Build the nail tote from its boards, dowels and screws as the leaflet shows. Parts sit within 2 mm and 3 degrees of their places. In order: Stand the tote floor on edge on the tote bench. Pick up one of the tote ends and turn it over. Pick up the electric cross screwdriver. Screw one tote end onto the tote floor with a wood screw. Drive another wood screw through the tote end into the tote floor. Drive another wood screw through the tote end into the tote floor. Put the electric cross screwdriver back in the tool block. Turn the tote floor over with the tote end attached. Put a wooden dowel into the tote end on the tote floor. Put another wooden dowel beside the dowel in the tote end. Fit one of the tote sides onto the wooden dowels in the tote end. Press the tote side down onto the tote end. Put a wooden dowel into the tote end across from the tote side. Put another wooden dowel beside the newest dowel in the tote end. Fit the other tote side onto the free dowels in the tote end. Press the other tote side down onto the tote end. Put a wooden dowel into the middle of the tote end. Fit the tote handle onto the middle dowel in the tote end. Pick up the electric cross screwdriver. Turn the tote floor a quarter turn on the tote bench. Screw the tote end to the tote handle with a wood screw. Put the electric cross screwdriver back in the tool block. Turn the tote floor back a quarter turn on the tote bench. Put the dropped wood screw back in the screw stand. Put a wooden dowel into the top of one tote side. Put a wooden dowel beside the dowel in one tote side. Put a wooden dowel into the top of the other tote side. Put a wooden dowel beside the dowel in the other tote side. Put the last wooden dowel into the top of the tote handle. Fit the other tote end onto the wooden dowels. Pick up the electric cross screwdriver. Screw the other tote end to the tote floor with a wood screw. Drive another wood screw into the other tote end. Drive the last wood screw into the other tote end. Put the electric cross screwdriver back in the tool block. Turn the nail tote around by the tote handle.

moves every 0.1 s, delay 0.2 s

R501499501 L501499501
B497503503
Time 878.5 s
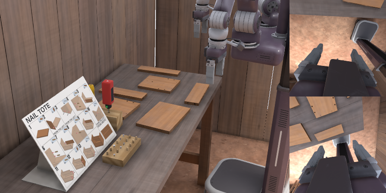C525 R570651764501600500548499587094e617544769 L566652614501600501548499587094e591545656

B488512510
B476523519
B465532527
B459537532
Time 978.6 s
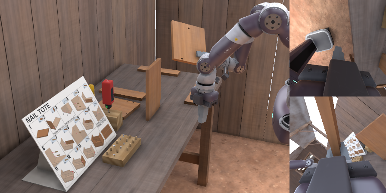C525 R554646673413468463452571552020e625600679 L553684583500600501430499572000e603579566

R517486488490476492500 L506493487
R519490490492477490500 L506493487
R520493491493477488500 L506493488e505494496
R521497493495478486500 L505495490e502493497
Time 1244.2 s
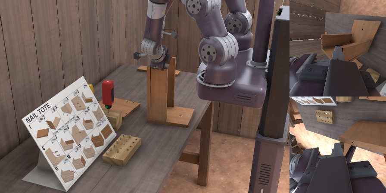C525 R506658661494586449510551585000e545553676 L520658662529564572478577440000e516555607

R497509503 L499496502
R498506502 L500485500
R501502501 L501481491
R502496501 L502487479
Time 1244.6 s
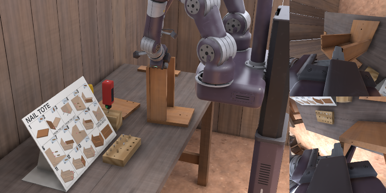C525 R505658661495586449511551585000e546552676 L519655662528566570478575438000e519552605

R503490501 L501504465
R505486499 L501519453
R508485499 L500528447
R510485499 L500531445
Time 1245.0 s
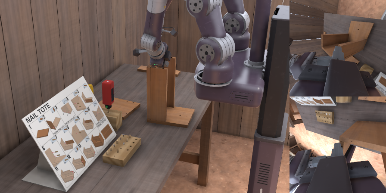C525 R506654662495586450511550586000e548549675 L519655649528566570478575438000e516550598

R514487500 L500532445499500500500
R518489500 L501533445
R523492501 L501533445
R526494501 L501533445499500501500
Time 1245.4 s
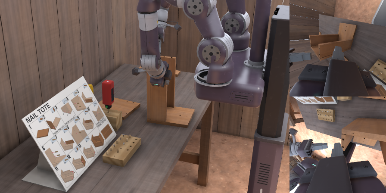C525 R512648662495587450510550586000e555544673 L520668626528566570478575438000e503560586

R528496500 L501532444
R528498500 L501532444
R528499499 L501532444
R526500499e510492499 L501532446498501500500e498519463
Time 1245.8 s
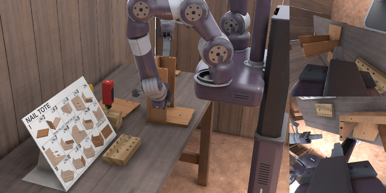C525 R522646663494586450510550586000e563541672 L520680604528565570478576439000e493574561

R522500499e506492500 L501531447
R517500499e504494500 L501528451
R512500499e504496499 L502522463
R510499498 L501515476
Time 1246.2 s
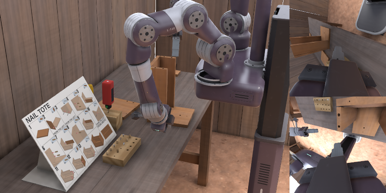C525 R531646662494586450510550586000e567538672 L521692583528565570478576439000e496586537

L500508489
R504500501
hold
L501500500
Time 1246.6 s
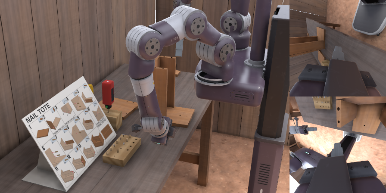C525 R534646662495587450510550586000e568537671 L521696577528566570477575438000e497589532

hold
hold
hold
R500501501
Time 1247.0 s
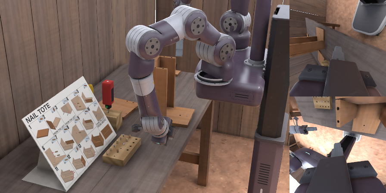C525 R534646662495587450510550586000e568537671 L521696577528566569477575438000e497589532

hold
hold
hold
B499501500
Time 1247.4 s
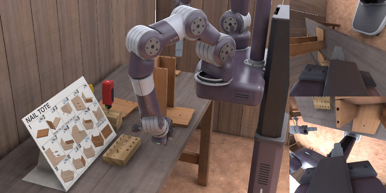C525 R533646662495587450510550586000e568537672 L521696577528566569477575438000e497589532

B492505500
B479512500
B468518500
B465519500
B471516500
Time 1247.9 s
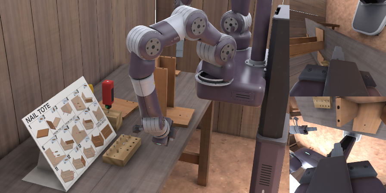C525 R536646658495586450511551586000e573537665 L524696573529566569477575438000e503589525

B485508500
hold
hold
hold
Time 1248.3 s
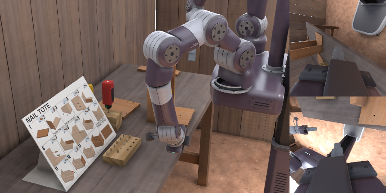C525 R546645646494587451510549586000e579537658 L534696562528566570477575439000e508589519

hold
hold
R504498497
hold
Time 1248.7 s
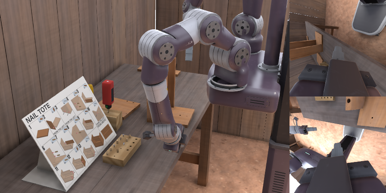C525 R544646649495586450510550586000e579537659 L532696564529566569477575438000e508589519

hold
hold
hold
R497503496501501501500
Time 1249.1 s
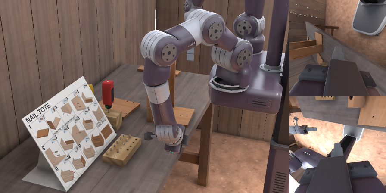C525 R544646649495587450510550586000e579537658 L532696564528566569477575438000e508589519

R491508491502501501510e490501499
R482515485504502502507e483505496
R474522480506504503508e479509491
R468527474508505504500e475514486
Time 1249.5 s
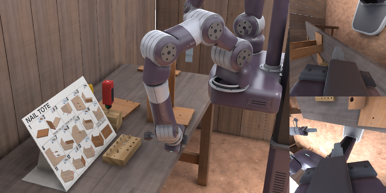C525 R542648646494587452511548587010e575538658 L532696564528566569477575438000e508589518

R465529472508505505506
R464529471508505505500
R464529471509505505503
R464529471509505505500
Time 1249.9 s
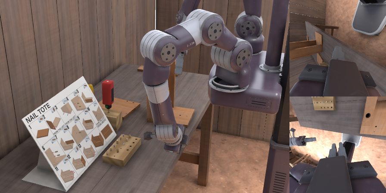C525 R528660635487592462514539591010e563545650 L532696564528566569477575438000e508589519

R464528471508506506503
R464528471508506506500
R464528471508505505503
R464528471508505505500
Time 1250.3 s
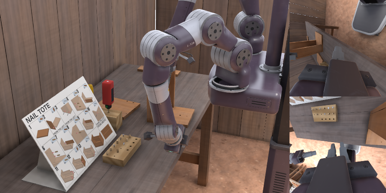C525 R513673623479595476519528594016e553556638 L532696564528566569477575438000e508589519

R463528471508505506500
R463528471508505506500
R462527470508505505503
R462527470508505505500
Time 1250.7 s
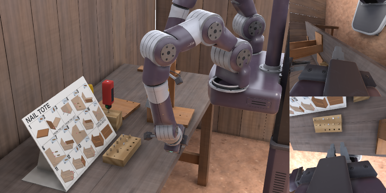C525 R498686610472595489524518595019e541569624 L532696564528566569477575438000e508589519

R462528470508505506500
R463528471508505506500
R464527471508505505500
R469527474507504504500
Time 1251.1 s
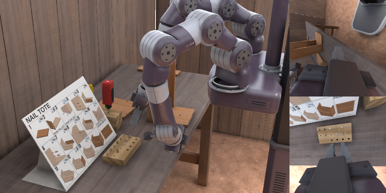C525 R483698598465594503530508595022e532585610 L532696563528566569477575438000e508589519

R475527479506503504500
R484522487504502503500
R492515493
R497507497
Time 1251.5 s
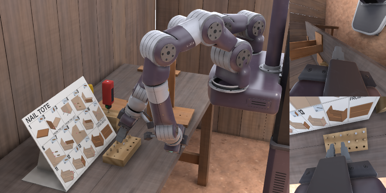C525 R471710588462591515535500594022e532606603 L532696563528566569477575438000e508589519

hold
hold
hold
hold
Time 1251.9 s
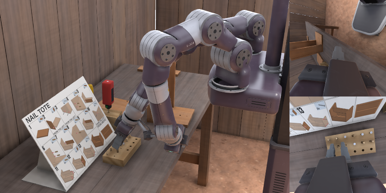C525 R470713587461591515536500593022e532609603 L532696564528566569477575438000e508589519

hold
R502498501
hold
hold
hold
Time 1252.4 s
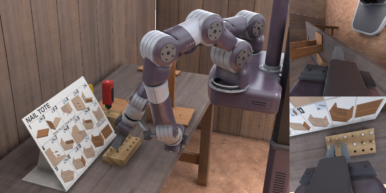C525 R470713587461591515536500593022e532609603 L532696564529566569477575438000e508589519

R501502500
R501506500
R501509500
R501510501
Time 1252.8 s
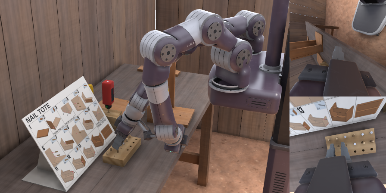C525 R470714587461591515536500593022e533610603 L532696564528566569477575438000e508589519

R501508501500500501500
R501505501
R501502500
hold
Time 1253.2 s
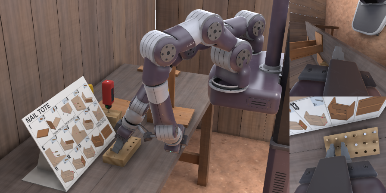C525 R470718587460591515536500593022e533614603 L532696564528566569477575438000e508589519

hold
hold
R501499501500500500478
hold
hold
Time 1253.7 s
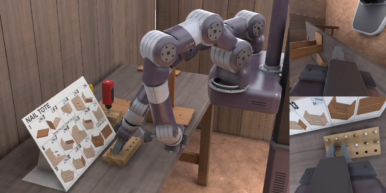C525 R470719587460591515536500593017e533615603 L532696564529566569477575438000e508589519

R502499500
hold
hold
hold
R501495501
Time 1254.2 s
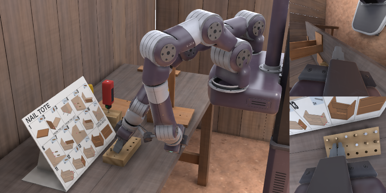C525 R470719587460591515536500593006e533615603 L532696564529566569477575438000e508589519

R502491501
R503483503
R507478506
R515477516
R525482526
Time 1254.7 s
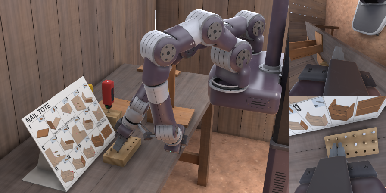C525 R470714587460590515536500593006e532607603 L532696564529566569477575438000e508589519

R535488537
R542493544500499500500
R546497546
R546499547500499499500
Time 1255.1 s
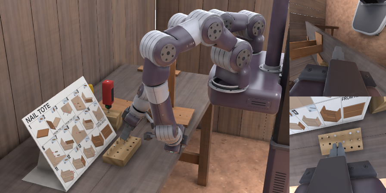C525 R481708599460590515535500594006e532592607 L532696564529566570477575438000e508589519

R545499546
R545499546501499499500
R544500546
R543501546500499500500
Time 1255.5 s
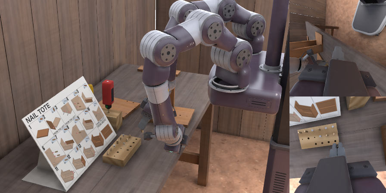C525 R498707618460591513533501594006e534585617 L532696564529566570477575438000e508589519

R542503546500499500500
R541504546
R538504545501499500500
R535504545501498500500
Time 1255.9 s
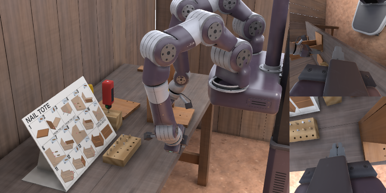C525 R515707637460591513532501595006e534586631 L532696564529566570477575438000e508589519

R532503546
R531501547500499500500
R528498546501499500500
R526498544
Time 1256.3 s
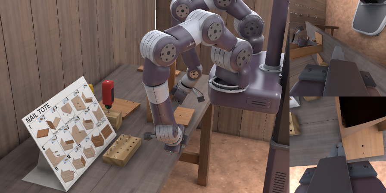C525 R529709656460591512529500596006e535590656 L532696564528566570477575438000e508589519

R520504535
R514511523
R508516512
R503517504
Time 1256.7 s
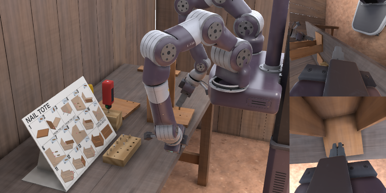C525 R538710672460591512528500596006e543592677 L532696564528566569477575438000e508589518

R501513501
R501507500
hold
hold
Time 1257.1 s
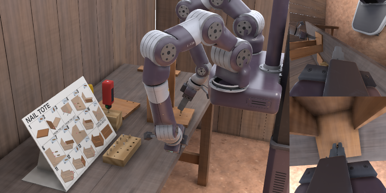C525 R539716674460591512529500596006e543598679 L532696564528566569477575438000e508589519

hold
R500500499
R499501499499500500500
R500500499
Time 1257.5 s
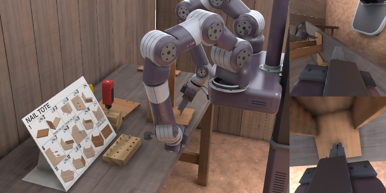C525 R539717674460591512529500596006e543598679 L532696564528566569477575438000e508589519

hold
hold
hold
R500502500
R499503501501500501500
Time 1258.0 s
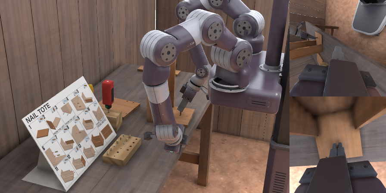C525 R539717674460591511529500596006e543598679 L532696564528566569477575438000e508589519

R499504501
R500504500
R501503500
hold
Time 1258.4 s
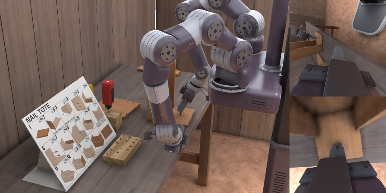C525 R538718674460591512529500596006e543601678 L532696564528566569477575438000e508589519

hold
R501502500
R501505500
R501506500
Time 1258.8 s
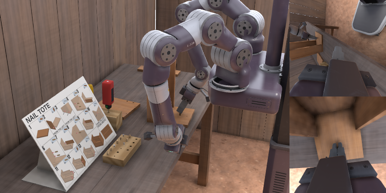C525 R538719674459591512529500596006e543601678 L532696564528566569477575438000e508589519

R502507500
hold
hold
R502503500
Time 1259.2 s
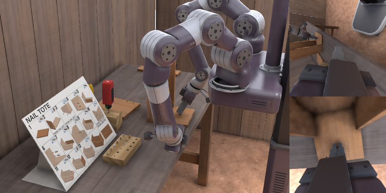C525 R538720674459590513529500596006e543603679 L532696563528566570477575438000e508589519

R502501500499500499510
R502501500499500499508
hold
hold
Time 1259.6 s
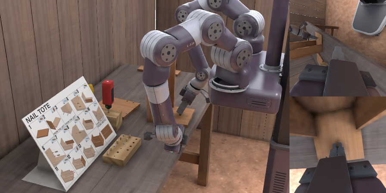C525 R538720674459591512529500596014e543603679 L532696564529566569477575438000e508589519

R501498500
R502492499
R503487499
R503487499
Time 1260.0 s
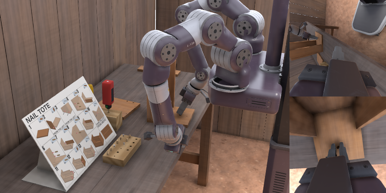C525 R538719674460591512529500596014e543601679 L532696564528566569477575438000e508589519

R502491500
hold
hold
hold
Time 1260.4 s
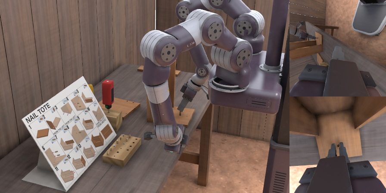C525 R539716673460591512529500596014e543598679 L532696564529566569477575438000e508589519

R501499500500500500486
hold
hold
hold
R501502500
